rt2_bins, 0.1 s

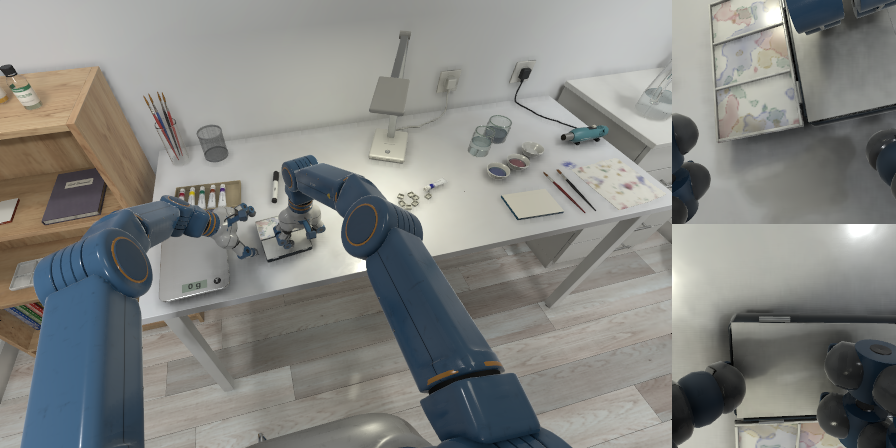R 645 -65 38, -1 11 -99, -12 99 11, 36, tips 0 -30 108, 15 28 109, -15 28 109. L 676 65 56, 26 -62 -74, -95 -1 -32, 85, tips 0 54 116, 15 -53 117, -15 -53 117. Camera 56 -19 764, 63 -16 -76, -24 -97 0

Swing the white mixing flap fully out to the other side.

0 129 128 127 128 128 128 174 128 128 128 128 128 128 128 128 128 128 127 126 128 128 128 67 128 128 128 128 128 128 128 128 128
